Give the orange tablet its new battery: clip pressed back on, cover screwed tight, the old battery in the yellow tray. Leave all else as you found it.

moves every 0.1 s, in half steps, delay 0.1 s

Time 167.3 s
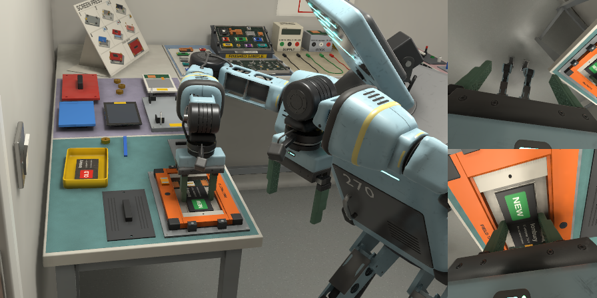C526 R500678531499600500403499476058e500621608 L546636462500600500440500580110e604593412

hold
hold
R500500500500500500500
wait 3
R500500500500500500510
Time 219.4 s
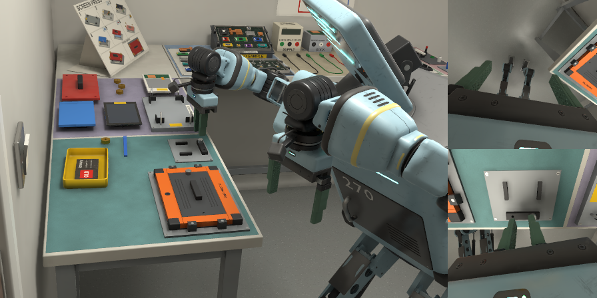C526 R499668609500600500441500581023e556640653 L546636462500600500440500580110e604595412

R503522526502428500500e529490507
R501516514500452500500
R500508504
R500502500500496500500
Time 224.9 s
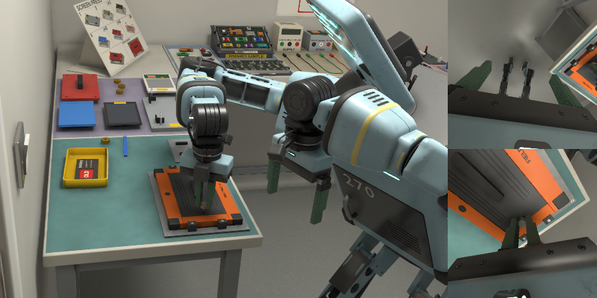C526 R505672513501600500596499471014e494620589 L546637462500600500440500580110e604594412

R500510500
R500508500
R500506500
hold
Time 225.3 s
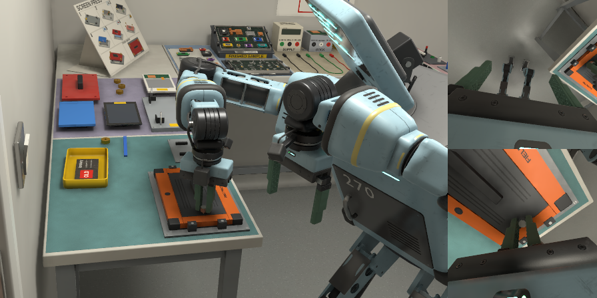C526 R505674513500600500596499471014e494620589 L546636462500600500440500580110e604594412

hold
hold
R498500500500548500500e502482500
R498500498500598500500
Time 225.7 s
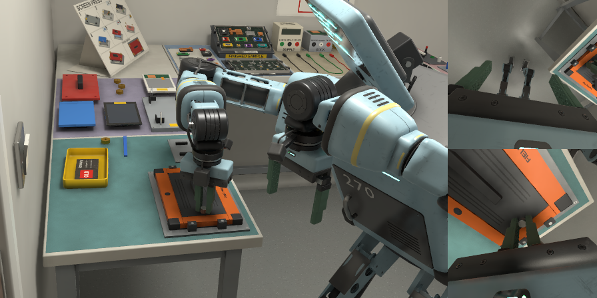C526 R505674513500600500591500458014e495618589 L546636462500600500440500580110e604594412

R498500498500616500500
R498500500500618498500e502494500
R498500500500618498500
R498500500500618498500e502494502
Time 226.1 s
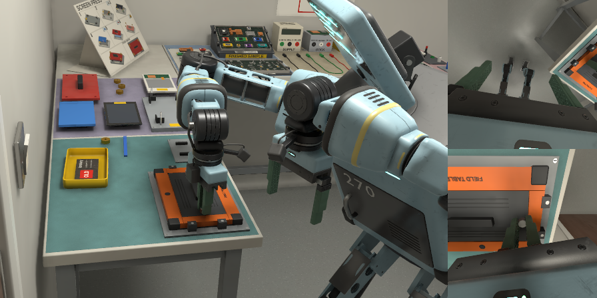C526 R505674512500600500525500403014e495615589 L546637462500600500440500580110e604595412

R498500500500618500500
R496500502500618500500e502494500
R498500502500618498500
R498500502502618498500e500496500
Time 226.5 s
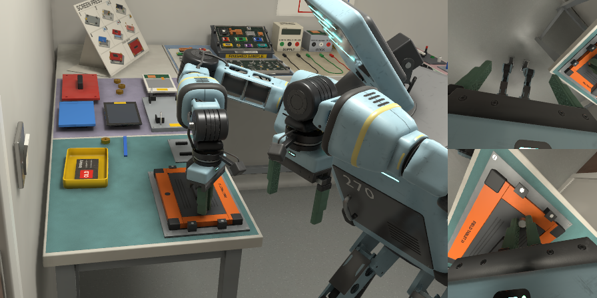C526 R505674512501600499440500420014e495614589 L546636462500600500440500580110e604595412

R498500502502618500500
R498500502502618500500e500496500
R498500502502618498500
R498500502502618498500
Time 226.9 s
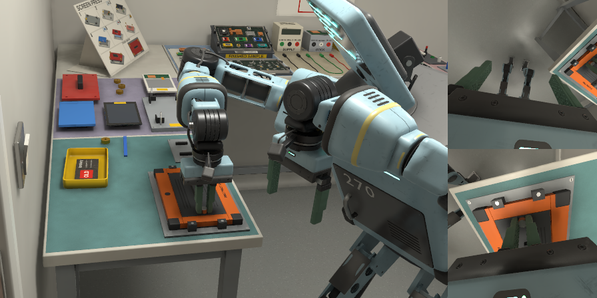C526 R505674512500600499400500496014e496612589 L546636462499600500440500580110e604594412

R500500502502618498500e502490498
R500500502502616498500
R500500502500616498500e502494500
R500500502500618498500
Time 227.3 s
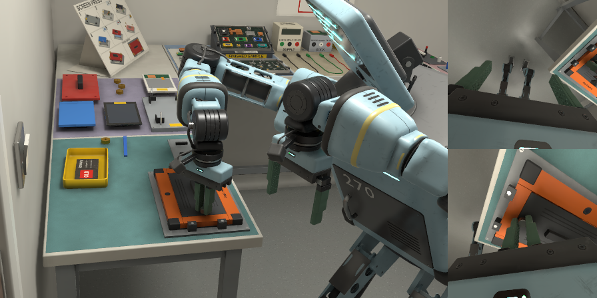C526 R505674512500600500434500575014e496610589 L546636462500600500440500580110e604594412

R500500502500618498500e502494502
R502500502500616498500
R502500502500616498500e502494502
R502500502500618498500
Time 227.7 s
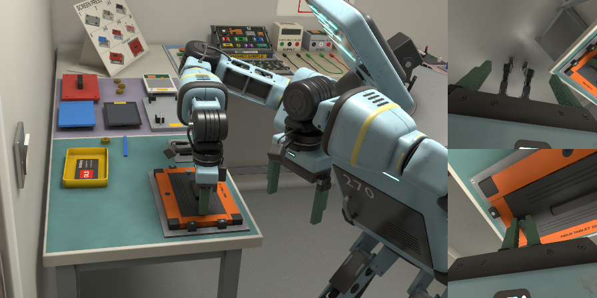C526 R505674512500600500517500599014e496608588 L546636462500600500440500580110e604594412

R502498500500618498500e502492502
R502498500500608498500
R500498500500568500500
R500498500500524500500
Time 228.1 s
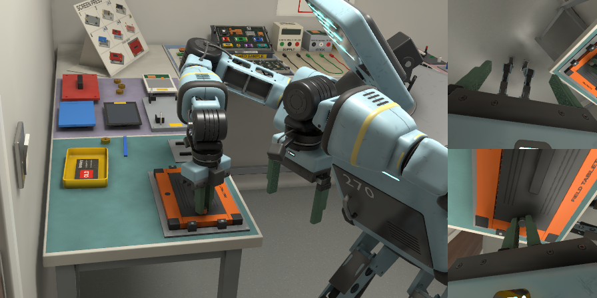C526 R505674513500600500578500562014e497606588 L546636462500600500440500580110e604594412

hold
hold
R500498500500450500510
R500500500500400500506e496514500
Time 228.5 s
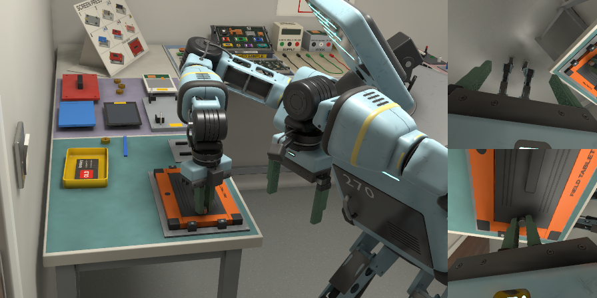C526 R505674513500600500569500572020e497606588 L546636462500600500440500580110e604594412

R500500500500382500500
R500502500498382500500
R500500500498384500500e498512502
R500500500500388502500
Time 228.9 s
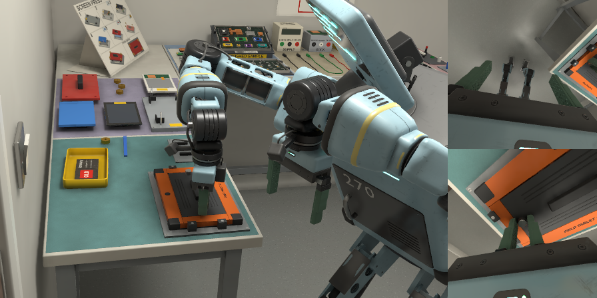C526 R505674513501600499488501599020e496609589 L546636462500600500440500580110e604594412

R500500500500388502500e498508502
R500500500500386500500
R500500500500388500500e498510502
R500500500498388502500
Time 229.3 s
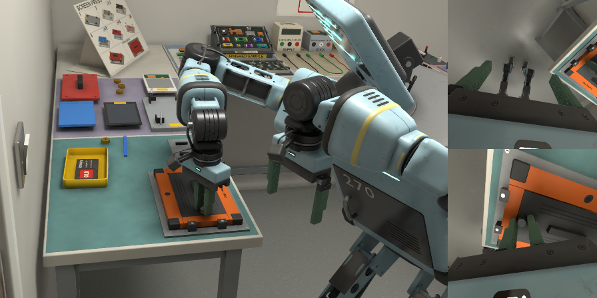C526 R505674513500600500417501556020e496611589 L546636462500600500440500580110e604594412

R500502500498388502500e498512500
R500500500500388500500
R500500500500388500500e498508498
R500500498500388502500
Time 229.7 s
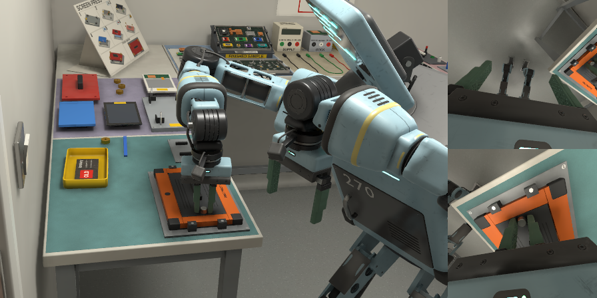C526 R505674513501600499403500475020e496613589 L546636462500600500440500580110e604594412

R500500500500388502500e498508500
R500500502500388500500
R500500500500388500500e498510502
R500500500498388502500
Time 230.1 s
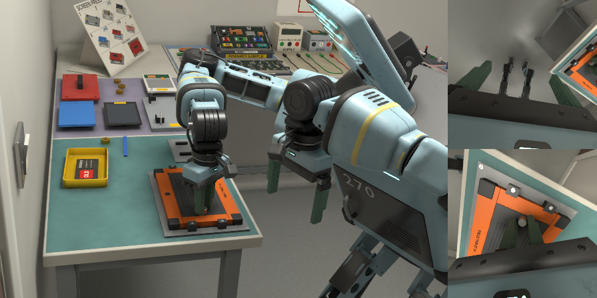C526 R505674513501600500456500410020e495614589 L546636462500600500440500580110e604594412

R500500500498388502500
R500500500500386500500e498510502
R500500500500386500500
R500500500500388500500
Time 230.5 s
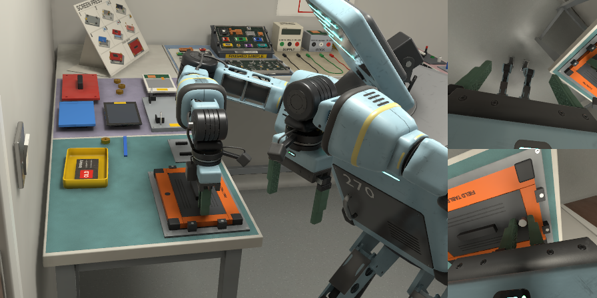C526 R505674513501600500539500408020e495616589 L546636462500600500440500580110e604594412

R500500500498388502500e500504500
R500500500498388502500
R500500500500404500490e498510500
R500500500500482500500
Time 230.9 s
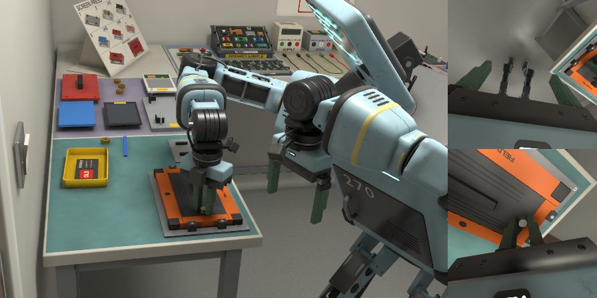C526 R505674513500600500593499464020e495617589 L546636462500600500440500580110e604594412

R500502500500566500500
R498500500500606500500e500498498
R498500500502614498500
R498500500500612498495
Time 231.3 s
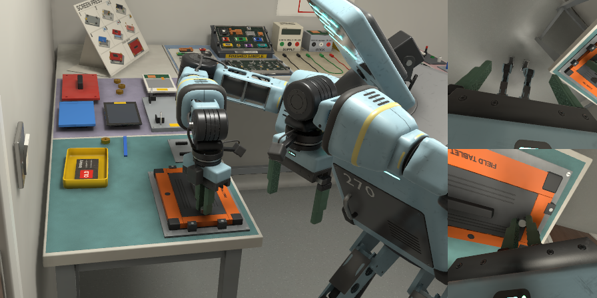C526 R505674513501600500552499415015e495616589 L546636462499600500440500580110e604594412

R498500500500612500500e502494500
R498500500502614500500
R498500500502614500500e500496498
R498500500502612500500
